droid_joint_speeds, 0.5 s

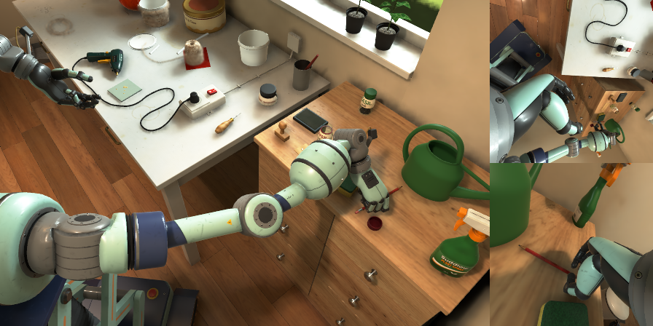R joints 51 63 -20 38 16 -99 102, 377 -831 830, 7 -8 -99, -79 -61 -1, 4, tips 17 33 105, 18 61 107, 6 43 74, -10 40 66. L joints 101 34 -81 108 116 -55 163, 472 -77 1105, 0 -100 -9, -1 -9 100, 52, tips 15 -13 124, 23 -80 125, 6 -80 126, -10 -40 66. Torso joints 308. Camera -203 -570 1708, 61 9 -78, 12 -99 -3

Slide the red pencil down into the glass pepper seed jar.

[-0.01, -0.04, 0.00, -0.06, -0.01, 0.06, 0.02, 0.92, 0.000, 0.000, 0.000, 0.000, 0.000, 0.000, 0.000, 0.000, 0.000, 0.000, 0.000, 0.000, 0.00, 0.00, 0.00, 0.00, 0.00, 0.00, 0.00, 0.46, 0.000, 0.000, 0.000, 0.000, 0.000, 0.000, 0.000, 0.000, 0.000, 0.000, 0.000, 0.000, 0.000]
